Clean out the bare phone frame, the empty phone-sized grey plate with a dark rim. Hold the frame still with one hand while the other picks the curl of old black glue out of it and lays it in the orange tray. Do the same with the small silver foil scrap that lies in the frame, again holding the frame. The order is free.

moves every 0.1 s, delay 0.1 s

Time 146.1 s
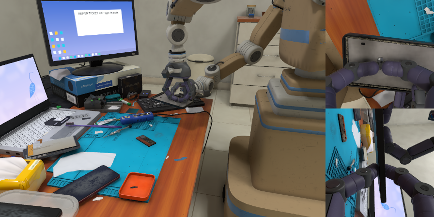C523 R511582471436497423495400508000t500493645i500508646e602552539 L516582456505600502414503552003t500510630i500491631e528487410

L501494500
L501491499
L501490499
L500488500
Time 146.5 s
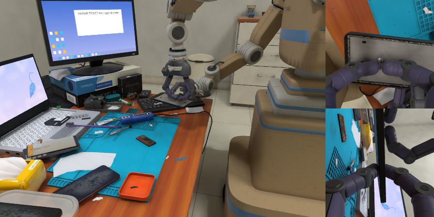C523 R511582471436497423495400509000t500493645i500508646e602552539 L516580456505600502414503552003t500510630i500491631e528486410

L500487500
L500487499
Rt500525485i500463474 L501488499
hold
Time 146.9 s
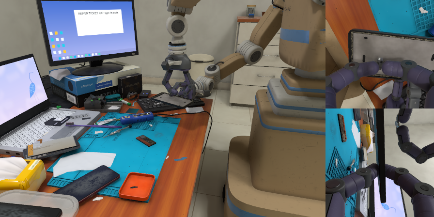C523 R511582471436497423495400509000t500493645i500508646e602552539 L515575456505600502414503552003t500510630i500491631e528483409

L501496500
hold
hold
L495496493
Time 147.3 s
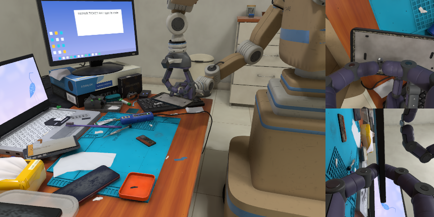C523 R511582471436497423495400508000t500493645i500508646e602552539 L515574456505600502414503552003t500510630i500491631e528482409

L489494485
L483494475500502501500
L481496466499505503500
L481501458497510505500
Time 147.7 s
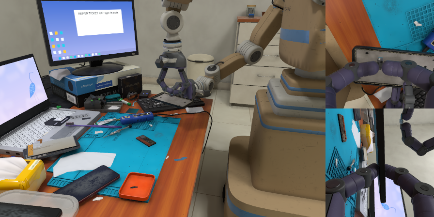C523 R511582471437497423495400509000t500493645i500508646e602552539 L510573448504600501415503553003t500510630i500491631e528481404

L481506454495513507500
L481509450494515508500
L483510451495515508500e502497473
L484511451495515508500e503498473
